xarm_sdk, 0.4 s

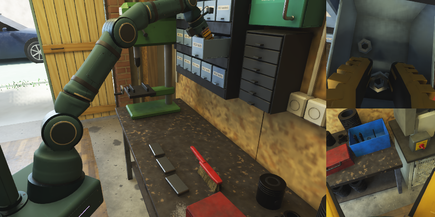R 458 -254 1237, 68 55 -49, 60 -80 -6, 87. L 348 792 1369, 40 39 -83, 70 -71 0, 21. Camera 615 -230 1500, -40 82 -40, 90 43 -2
right.set_servo_cartesian([457.9, -254.3, 1237.5, -172.8, -60.7, 30.4])
right.set_gripper_position(848)
left.set_servo_cartesian([348.4, 792.2, 1369.2, -180.0, -33.9, 44.8])
left.set_gripper_position(203)

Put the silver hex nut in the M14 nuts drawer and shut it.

right.set_servo_cartesian([457.8, -254.4, 1237.7, -172.8, -60.7, 30.4])
left.set_servo_cartesian([350.5, 794.0, 1357.2, -180.2, -32.1, 44.9])
left.set_gripper_position(349)
